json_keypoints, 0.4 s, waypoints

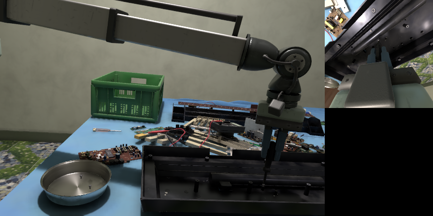R 1064 -338 109, 1 1 -100, 90 -44 0, 18. Camera 746 -846 342, 9 96 -26, 99 -7 8
{"arm": {"points": [1063.0, -339.3, 228.7, 1046.6, -329.9, 108.7, 1080.6, -346.7, 108.7]}}

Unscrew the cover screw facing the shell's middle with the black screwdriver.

{"arm": {"points": [1066.3, -339.0, 224.8, 1052.7, -344.8, 104.8, 1079.3, -331.5, 104.8]}}
